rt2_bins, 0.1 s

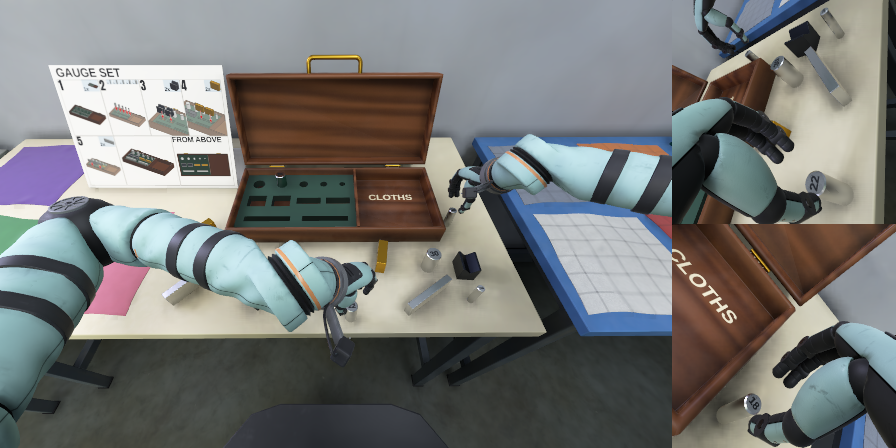R 565 -278 85, 0 0 -100, 100 9 0, 36, tips 13 15 105, 18 63 105, 4 64 105. L 331 -32 89, 0 0 -100, -71 70 0, 40, tips 13 -13 104, 18 -66 105, 3 -65 106. Base. Head 0 43. Camera 144 -2 518, 63 0 -77, 0 -100 0

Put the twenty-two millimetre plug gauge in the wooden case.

0 128 128 126 128 128 128 142 128 128 128 128 128 128 128 128 128 128 128 126 128 128 128 129 128 128 128 128 128 128 128 128 128 128 128 128 128 128
